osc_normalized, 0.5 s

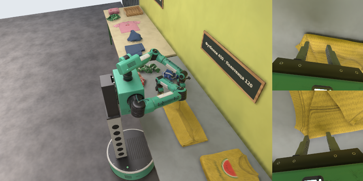R 399 206 843, -1 0 -100, 0 -100 0, 47. L 623 202 850, -10 0 -100, 0 -100 0, 47. Base. Camera -101 -1220 2297, 13 73 -68, 97 -23 -6

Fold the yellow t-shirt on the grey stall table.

[0.021, -0.006, -0.114, 0.004, -0.001, 0.000, 0.14, 0.007, -0.019, -0.126, 0.000, 0.000, 0.000, 0.15, 0.000, 0.000, 0.000]
